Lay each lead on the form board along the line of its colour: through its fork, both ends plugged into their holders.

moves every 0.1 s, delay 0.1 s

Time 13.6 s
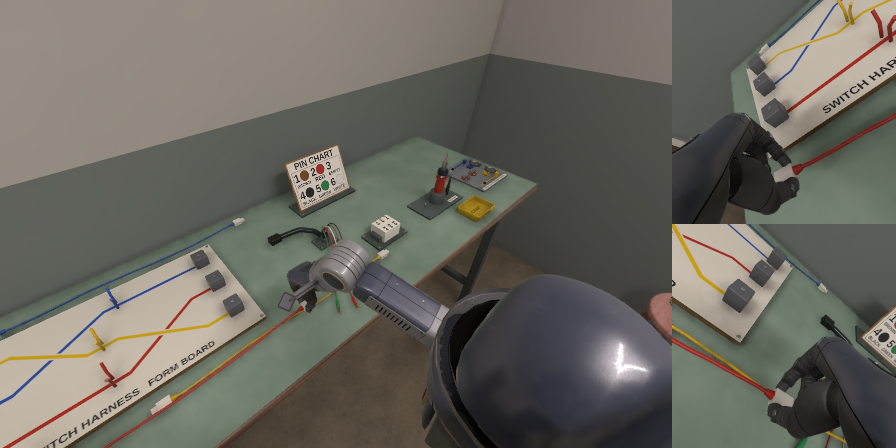C540 R480642359500600500434500576004t515532625i516560626m506544565r490541557l479541552e565617309 L367642259500600500567500425003t515466624i516438625m506456568r490460559l479461554e449625242 E459539

R479467510e483481536 L480467509e471478527
R472474514501501500500m500501499r500502499e477480537 L472474513m500500497l500499498e469477524
R465486517 L464486517m500500497r499499499e469478518
R461495520 L460496519e471480513
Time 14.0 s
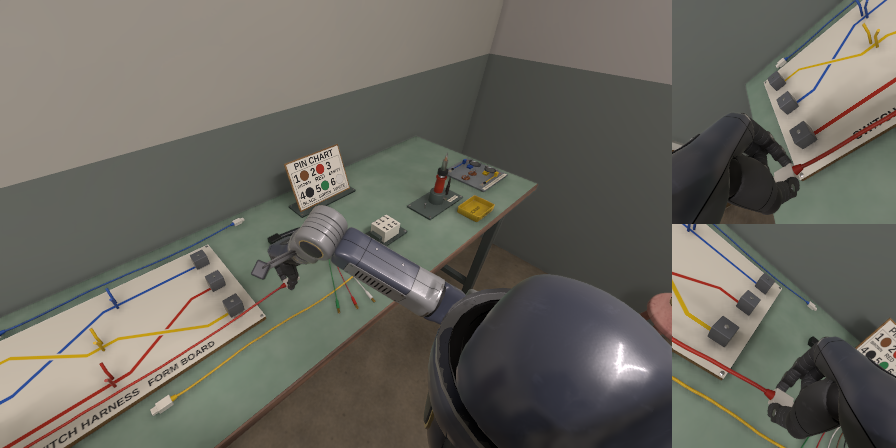C540 R470631364500600501435500576005t515532625i516560626m506545563r490542556l478541551e559611321 L357631264500600500567500425003t515466624i516438625m506456565r490459557l478459552e439618250 E459539

R462500519 L462501519m500499499r500499499l500499499e474482509
R466502517 L466502517e477484505
R475502513 L475502513501500501500e483488502
R485501508 L484501508r499499499
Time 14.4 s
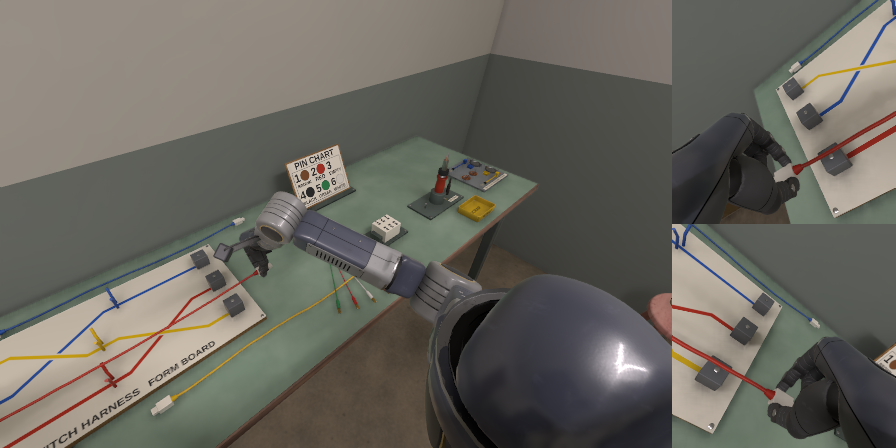C540 R453632373501600500435500576005t515532625i516560626m506545563r490543556l478541551e543603332 L340632273501600500566499425004t515466624i516438625m506455563r490458556l478458551e426608254 E459539

R494500504 L493500504
hold
hold
hold
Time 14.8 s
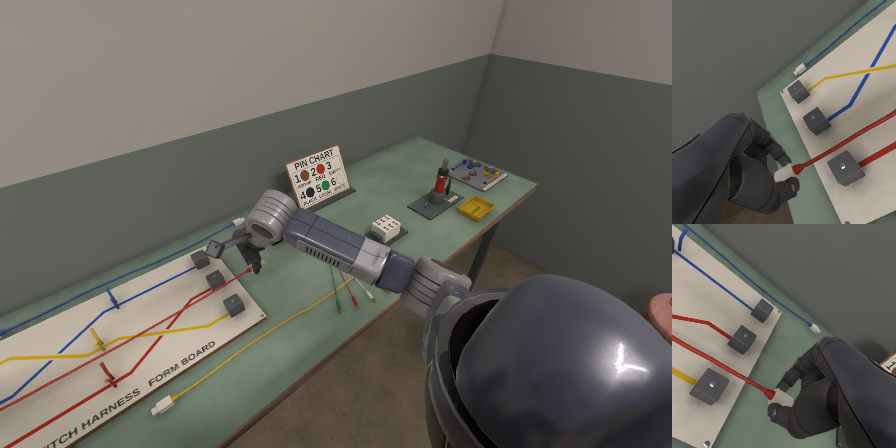C540 R451632374500600501435499576005t515532625i516560626m506545563r490543556l478541551e541603333 L338632274500600500566500425004t515466624i516438625m506455563r489457556l478458551e424607255 E459539

L500500499
hold
R501500499
R501501499
R501500499
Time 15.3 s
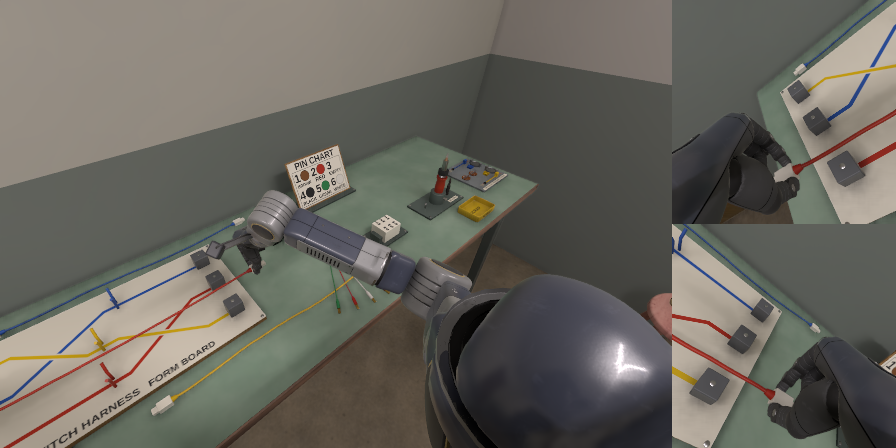C540 R451632374500600501435499576005t515532625i516560626m506545563r490543556l478541551e542603333 L338632274500600500566500425004t516466624i516438625m506455563r489457556l478458551e424607254 E459539

hold
hold
R501510499 L501511499500499501500
R500520499501499499500 L502522499
R495524499 L505525502500499502500
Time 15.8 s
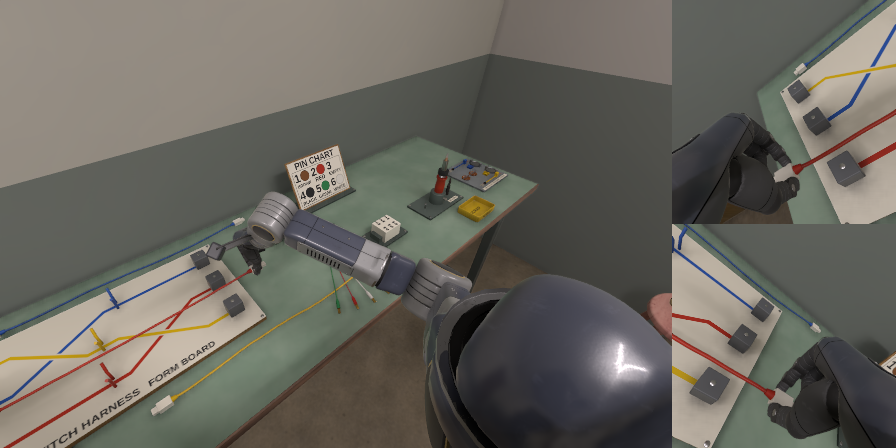C540 R451636374500600501435500576005t515532625i516560626m506545563r490543556l478541551e542605331 L338636274499600500567501426004t516466624i516438625m506455563r489457556l478458551e426610253 E459539

R489522498501499500500 L508523505t502484495
R480514496501498500500 L513514510499501501500
R471504495501498499500 L518504514499502502500
R462499495503497497500e466486512 L521500517498503504500e520506502
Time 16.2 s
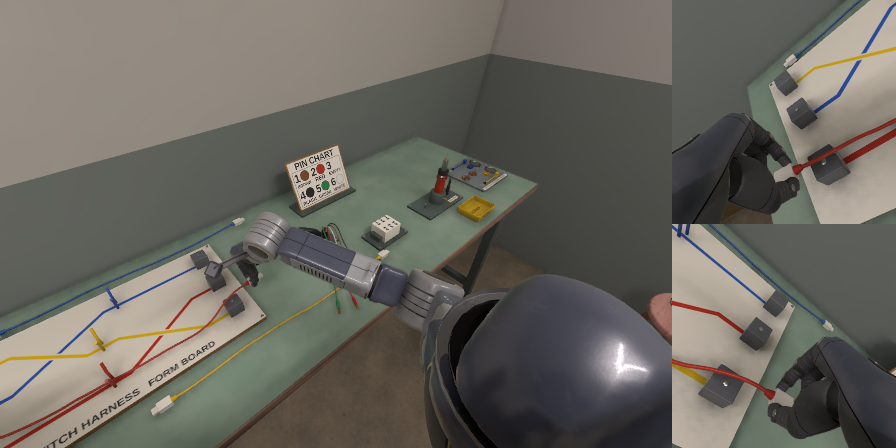C540 R445644373501600502433499574005t515532625i515560626m506545563r490543556l478541551e535606332 L342643278497600499567501425004t516466624i516438625m506455563r489457556l478458551e433615251 E459539

R458499496505495496500e460482511 L522500517496505505500
R456498497505494496500e457482507 L523499517496506505500
R456499497505494496500 L523499517496506505500
R457500496505494496500 L522501517496505505500
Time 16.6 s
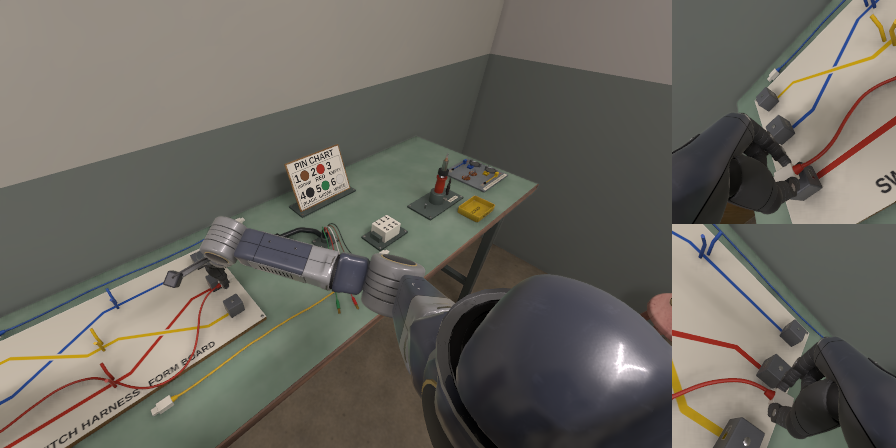C540 R428644372507599508428499570005t515532625i516560626m506545563r490543556l478541551e521600335 L351644285490599495562502421004t516466624i516438625m506455563r489457556l478458551e441617251 E459539

R460503496505495496500 L520504515497505504500
R475511497504497497500 L513512509498504503500
R490518499 L506519503
R499520500 L503520501
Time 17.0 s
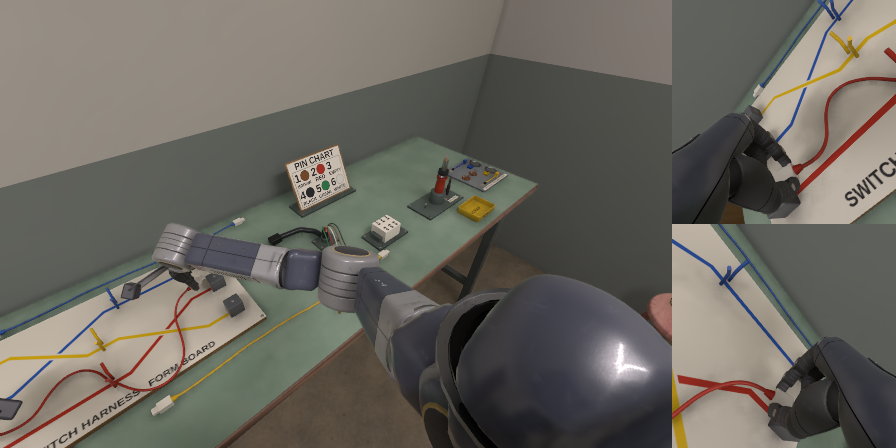C540 R412646372512598515423500564005t515532625i516560626m506545563r490543556l478541551e504595332 L358646291483598491556502417004t516466624i516438625m506455563r489457556l478458551e448621248 E459539

R501517500 L501516500
R501509499 L501509499
hold
hold
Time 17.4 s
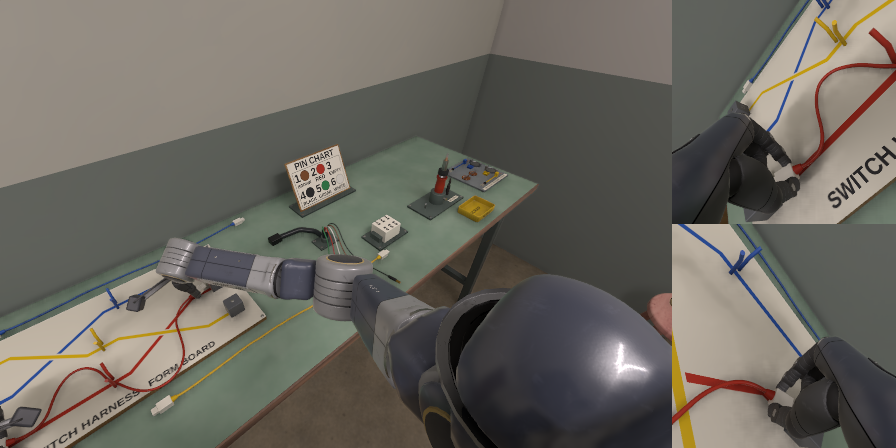C540 R411653372512598515423500564005t515532625i516560626m506545563r490543556l478541551e503597330 L359653291483598491556502417004t516466624i516438625m506455563r489457556l478458551e448623245 E459539

hold
R503500501500500501500 L498499498500502500500
R505500502501501502500 L496499496500503501500
R505499502 L496499496
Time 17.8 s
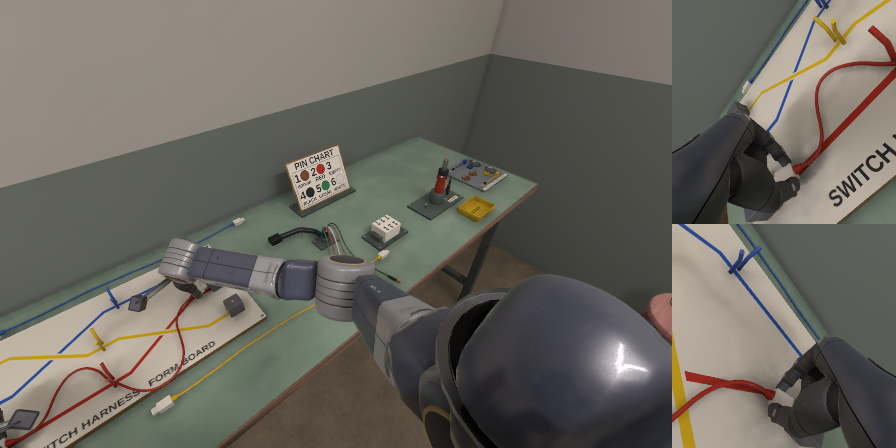C540 R412653372511598516423499564005t515532625i516560626m506545563r490543556l478541551e503598331 L358653291483598491554502416004t516466624i516438625m506455563r489457556l478458551e448623245 E459539

R504498502 L497499496
R504499502 L498499497
L499499497
R503500499 L500500497
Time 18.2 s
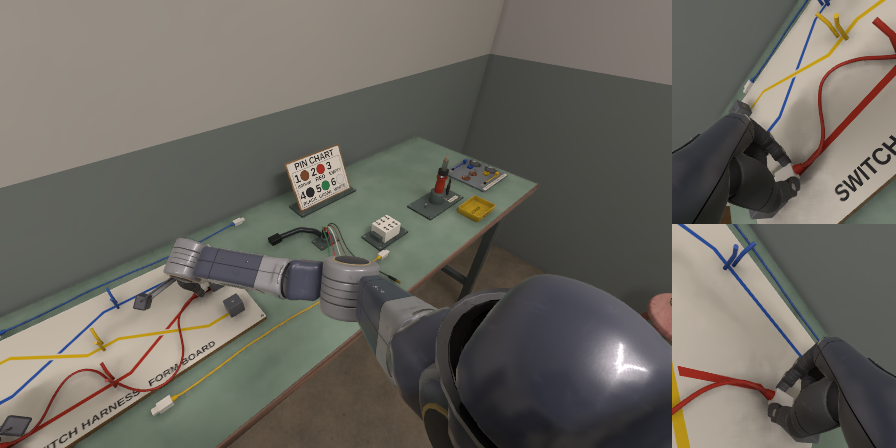C540 R413653373511598516424498565005t515533625i515560626m506545563r490543556l478541551e505598331 L357653290482598491553502415004t516466624i516438625m506455563r489457556l478458551e447623245 E459539

R504501498 L501501496
R504502498e502498502 L502502495
R504503498 L502503495
R505502498 L501503495
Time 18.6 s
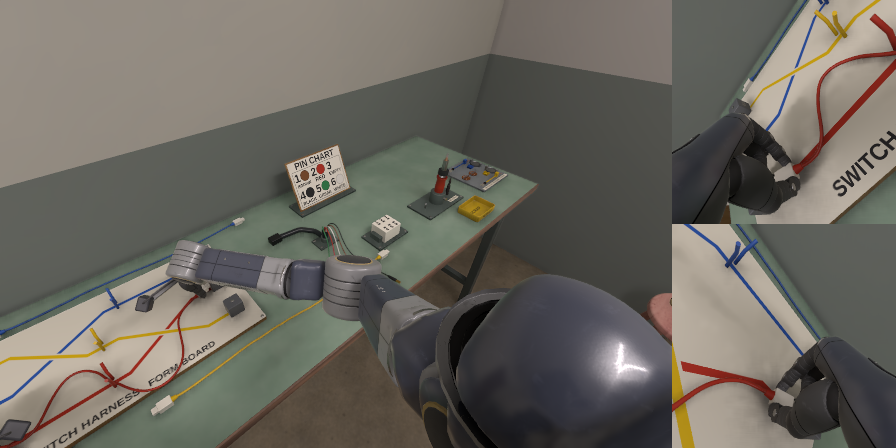C540 R414654373510598516424497565005t515533624i515560626m506545563r490543556l478541551e507598332 L357654289482598492553503415004t516465624i516438626m506455563r489457556l478458551e447624244 E459539

R505502498 L501502495500500499500
R504500502497503502500 L498499496502497496500
R504497506494505505500 L494496497504495494500e493491512
R504495507493507506500 L493495497505493493500
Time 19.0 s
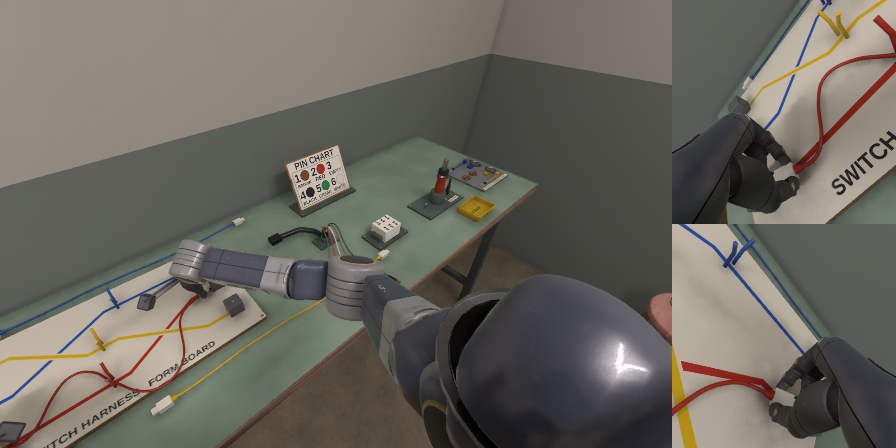C540 R415654373507599511426497567004t515533624i516560626m506545563r490543556l478541551e508599332 L357654288487599495556503417003t516465624i516438626m506455563r489457556l478458551e446622246 E459539

R504495507494508505500 L493495497505492493500
R504497506497505503500 Lt501485495i502518493
L497499496501498499500
R504500502500501500500
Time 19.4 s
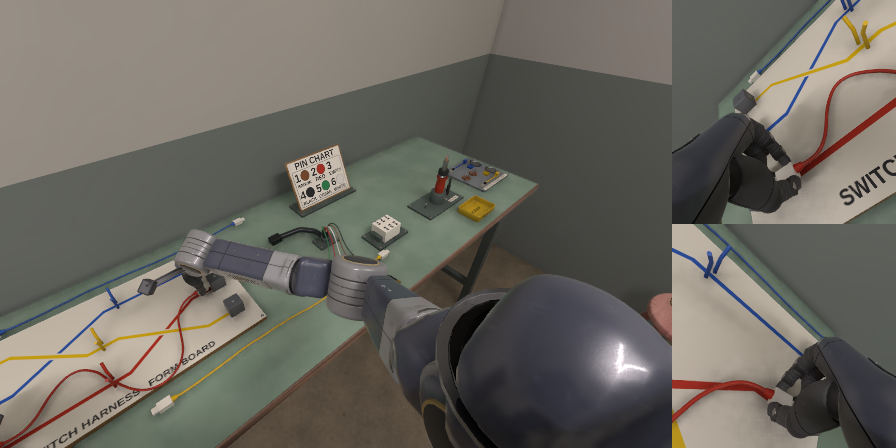C540 R415653374502600505430498572005t516533624i516560626m506545563r490543556l478541551e509599332 L356653289494600499561503421003t518465624i515438625m507455563r489457556l478458551e445620248 E459539

L499499496
R504499502500501500500t501521492i504476490 Lt500481493i504521492
R505499503499503501500t503533485i507465482r500500501l500500501 L498499495501497499500t501469486i506532484r500500501
R506499503498505502500t504538481i507461477 L497499494502495497500t502464481i507537479
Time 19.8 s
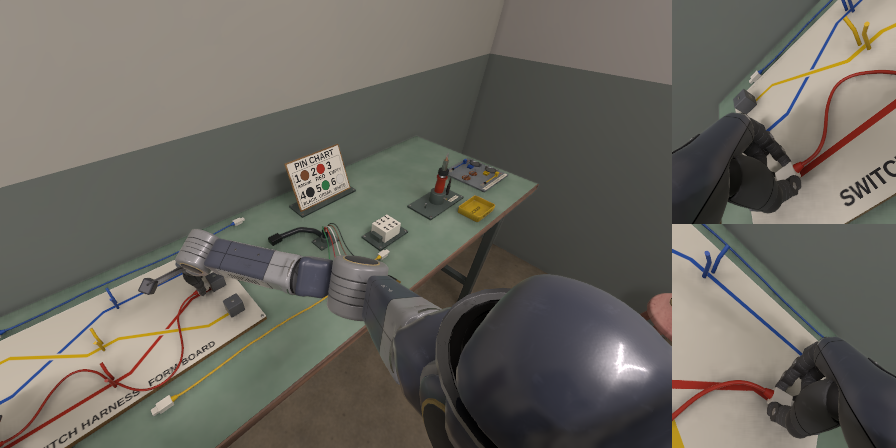C540 R415652374502600505431498573004t517533624i518560626m506545563r490543556l478541551e509599332 L355652289494600499562503422003t518465624i516438625m507455563r489457556l478458551e444620248 E459539

R509500505499504502500t504539480i506460476r500501500 L495500491501496498500i506538479r500499500
R514502507l500500499 L492502488
R517503508 L491503484
R519504510 L491503483
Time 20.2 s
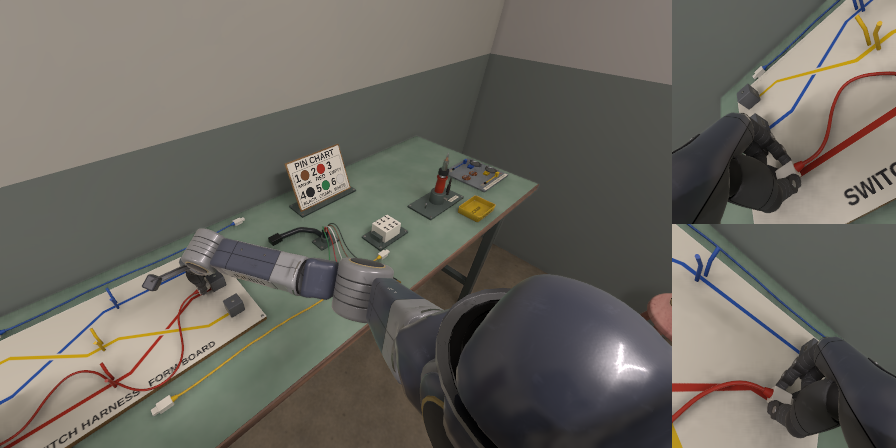C540 R416652374498600503433496574003t517535624i517561626m506545563r490543556l478541551e511601331 L354652287497600502564503424002t519463624i517438625m507455563r490457556l478458551e443620248 E459539

R517504508 L491503484t501465481i506538479
hold
hold
hold
R508502505 L495502490
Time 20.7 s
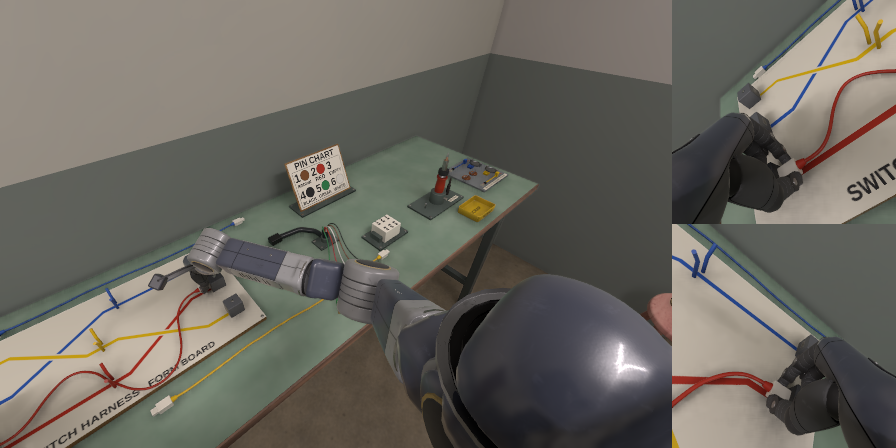C540 R417652375497600503433496574001t521539623i517565627m506545563r490544556l478541551e513601331 L354652286498600502564503423001t522462623i517437626m507455563r490457556l478458551e442620248 E459539

R504501504500503497500 L497501494
R501500502 L499500497
R499500501 L500499499
R499499500 L501499499
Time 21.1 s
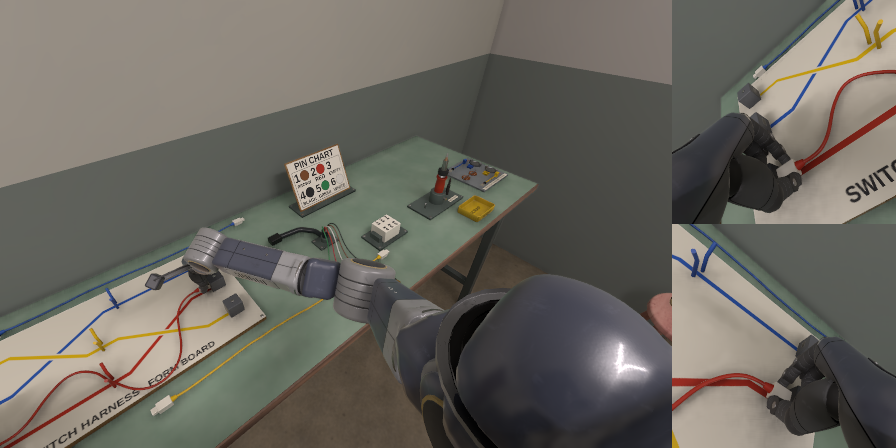C540 R417652375499600503434497575001t519539623i516564627m506545563r490544556l478541551e511601332 L354652287497600501564503424001t520462623i516437625m507455563r490457556l478458551e443620248 E459539

R499499499 L501499500
R499499499 L501499500
Lt503465481
Rt504535480i509457476
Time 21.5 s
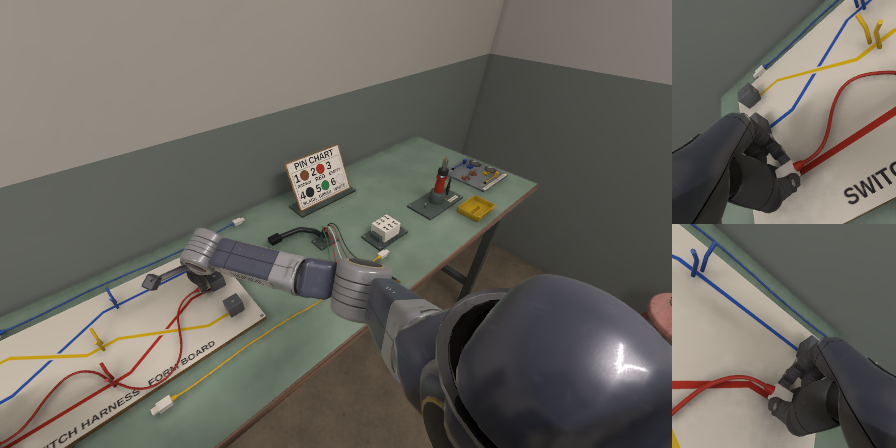C540 R416652375500600503435497576001t518538623i515564626m506545563r490544556l478541551e510600332 L354652287497600500565502424002t518463623i515437625m507455563r490457556l478458551e443620248 E459539

hold
E502501
E519506
E549514
E580523
E600529
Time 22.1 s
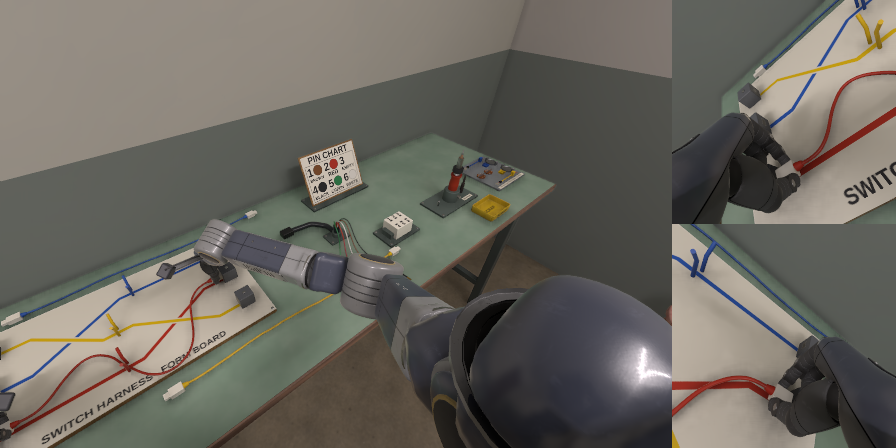C541 R428652381500600503441497580002t518538623i515563626m506545563r490544556l478541551e518600331 L359652299497600501559502419002t518463623i515437625m507455563r490457556l478458551e445619253 E464541

E599529
L500499499500499500500 E578523
hold
Rt505535480i509458477 Lt505465481i508538480
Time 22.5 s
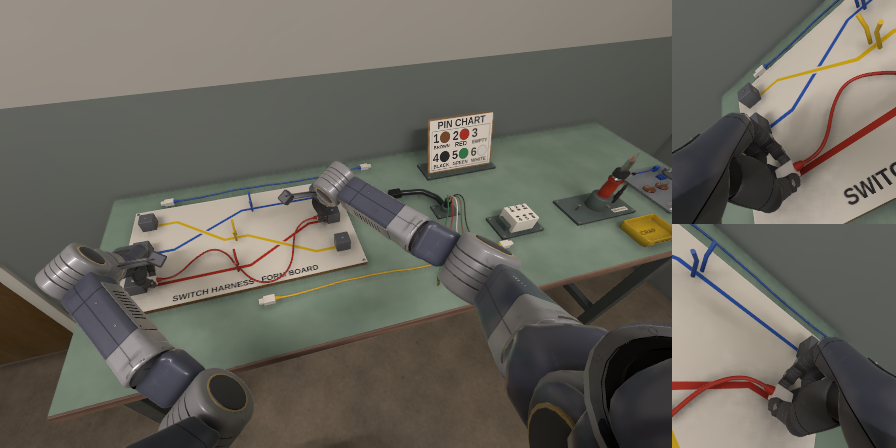C548 R495649399501600503478497597002t518538623i515563626m506545563r490544556l478541551e557597317 L399649351497600502522502403002t518463623i515437625m507455563r490457556l478458551e459617274 E487547

hold
hold
hold
hold
hold
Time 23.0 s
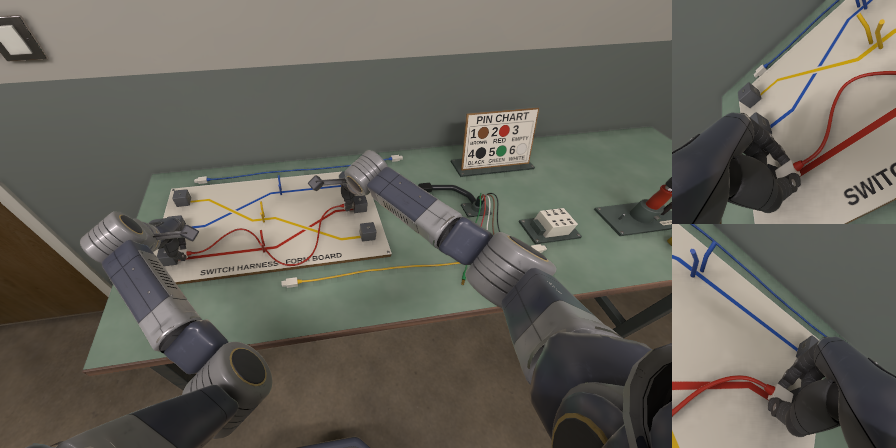C549 R507649399501600503485497599002t518537623i515563626m506545563r490544556l478541551e563597313 L408649358497600502516502401002t519463623i515437625m507455563r490457556l478458551e463617277 E491549

R500499500t503523490i505473490 L499499499t502477490i504525490
R501499500t501504499i501495499 L498499498500500500500t500496499i500504499
Rt500499500i500501500 Lt500501500i500499500
R501498500t500498500i500503500 L498498499t500502500i500498500
R501495500t500498499i500504499 L499495499t500503500i500497500
R500491500t499494499i500505499m500500502r500499501l500499501 L500491500t499508500i500495500m500500502r500501501l500501501
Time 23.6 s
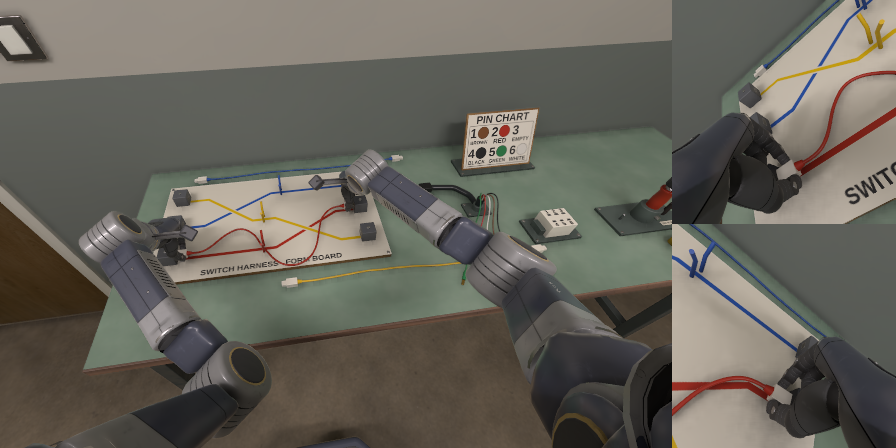C549 R507649400501600503485497599006t518534624i515565626m506545563r490544556l478541551e563597313 L407649358498600502515502401005t519465624i515434626m507455563r490457556l478458551e462616278 E491549

R500483499t498491500m500501504r500499502 L501483500t498515500i500490500m500500504r500500503l500500503
R502475498t497492501i500502500m500500506r500499503l500499504e504489505 L501476499t497512500i500494499m500500506r500501504l500501504e503490511
R510467496t498496501m500500506r500498507l501499504e513488504 L506467497m500500506r500501503l501503504e506488512
R521463493i500499500m500499503l501499506 L513463496m500500505r500503504l501502505
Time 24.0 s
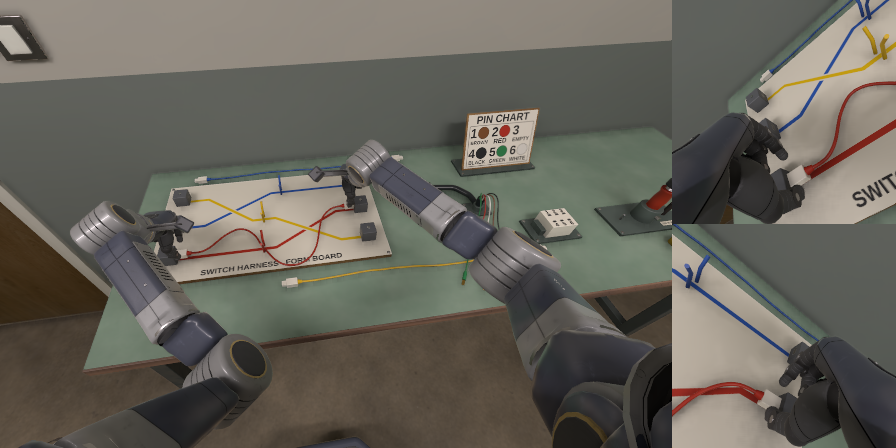C549 R508642400501600503485497599017t517526624i515570626m506545567r490542558l478540552e565594314 L408642358497600502516502401022t517478624i515426625m507455567r490457559l478459554e463614280 E491549

R536474488m500498504r500500503 L521473494m500501505r500502504
R546487486m500499504r500500502l501500503 L527487493i500500501r500502503
R550496485499500500500r500500502 L530496492r500500502l501500502
R551499485l500500501e532506478 L530499493499500499500r500500502
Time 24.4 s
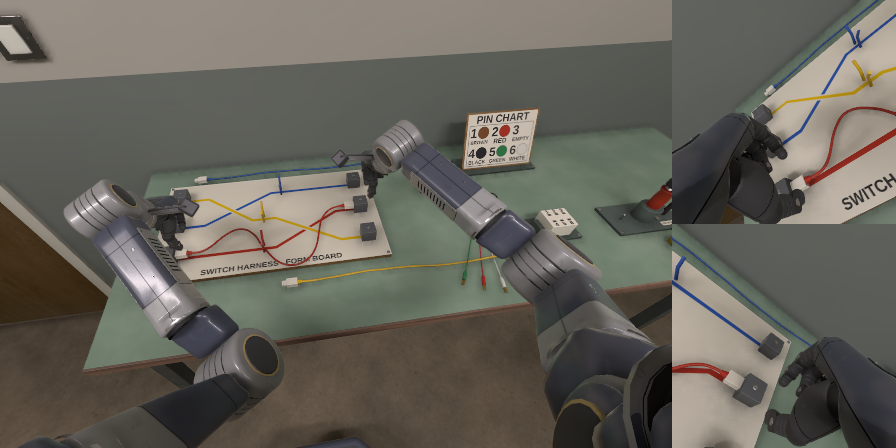C549 R522631396501600503485497599017t516524624i515569626m507543573r490541564l479539558e577594310 L416630356497600502516502401024t516480624i515426625m507456574r490460564l478461559e468612280 E491549

R550500485499499500500r500499501 L529501493
R550500485 L528500492
R550500484 L528500492e513504485
R550500484499500500500 L529500493
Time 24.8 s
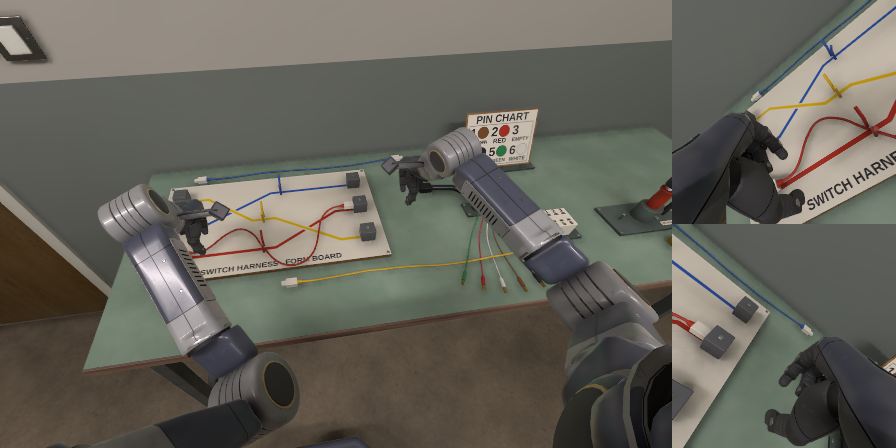C549 R545631390501600502484498599017t516524624i515569626m507544574r490540566l478539559e591598298 L429630353498600501516502401024t516480624i515426626m507457574r490460566l479461560e473616273 E491549

R550499485e520502476 L529500492
R549499486e519500477 L529500492499500499500
R549499485e516501477 L528500493
R550499485499500501500e513501478 L528500493
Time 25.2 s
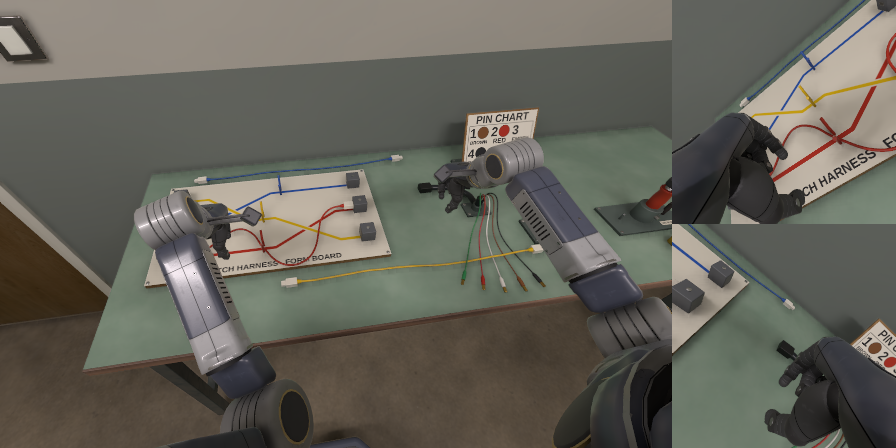C549 R567631383501600502484498599017t516524624i515569626m507544574r490540566l478539559e600600287 L442630350498600501516501401024t516480624i515426626m507457574r490460566l479461560e478617266 E491549

R550500485e512499480 L528499492
R549500485e511498481 L529499492
R550499485e510497484 L528500492
R550499485e509496486 L528501493500500499500
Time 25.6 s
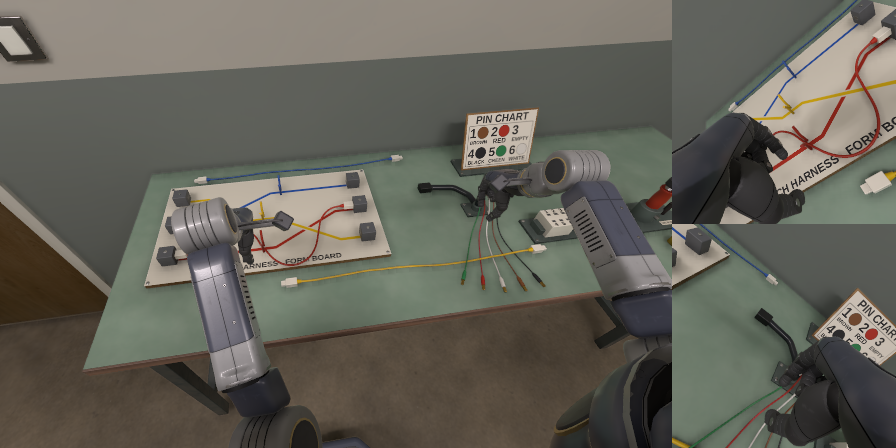C549 R590631377500600501484499599017t516524624i515569626m507544574r490540566l478539559e606600277 L455630347499600501516501401024t516480624i515426626m507457574r490460566l479461560e481619259 E491549

R549503485e507497488 L528504493
R547509485e505498490 L527510493499500499500
R540519487e502501493 L523520493
R532526490 L518527494
